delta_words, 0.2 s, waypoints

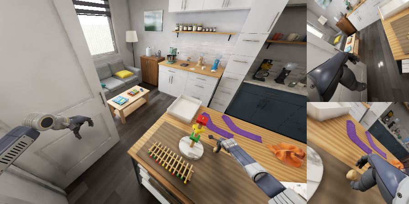R 503 768 416, 0 100 0, 61 0 80, 52, tips 15 13 124, 24 81 125, 6 80 126, -10 40 66, -21 39 60. L -400 499 376, -3 100 2, -20 1 -98, 74, tips 15 -2 124, 24 -91 125, 7 -91 126, -10 -40 66, -21 -39 60. Base. Head 0 37. Camera 1712, 0 61 79, 100 0 0

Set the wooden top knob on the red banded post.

R left 1 down 20 close 10t500504500i500496500m500495500r500501500l500500500 L right 0 close 1t500500500i500500500m500500500r500500500l500500500 B500500500
